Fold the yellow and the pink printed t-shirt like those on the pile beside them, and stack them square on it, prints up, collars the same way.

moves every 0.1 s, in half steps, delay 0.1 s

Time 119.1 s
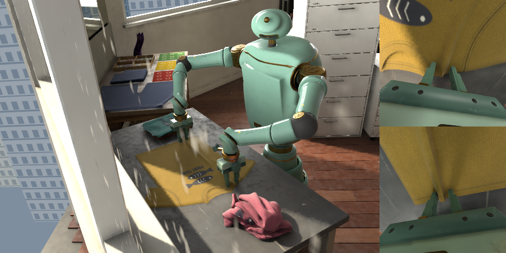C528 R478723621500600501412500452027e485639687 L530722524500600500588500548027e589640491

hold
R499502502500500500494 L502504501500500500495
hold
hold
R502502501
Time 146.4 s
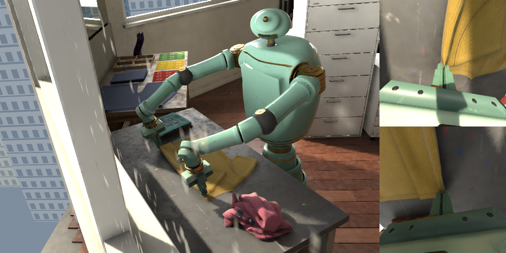C528 R448720605517598509414519453003e485644651 L500718508517598509586480547003e560645512

hold
hold
R496496499499500502513 L497496498499500502513
R491496496499500502530 L492496494498500503529
R490496493498500503500 L489496495499500504500
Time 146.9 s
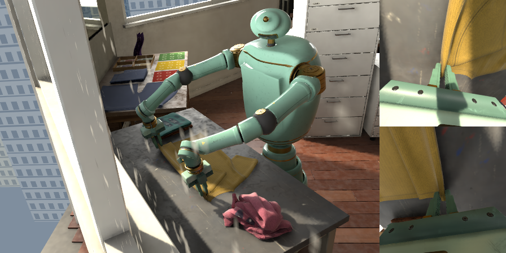C528 R447720605516598509414519453029e485644651 L500718507517598509586481547027e560645512

R490496493498500503516 L489496495499500504517
R487494494497500505500 L489496495498500503500
R489492495498500506500 L489492495497500505500
R496472499496500509500 L495472497495500511500
R503450502492500514500 L503450500491500516500
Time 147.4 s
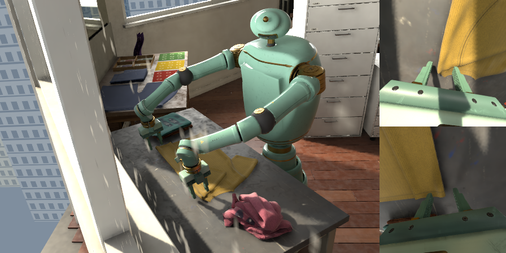C528 R444718603512599507413514453049e486644649 L497717506512599507587486547049e559644513

R509438504490500517500e482450570 L508438503490500517500e545452446
R513438506490500517500 L510438510491500516500e541452456
R526448516 L520448524496500509500
R541456525 L532456538
R551458529 L540456548
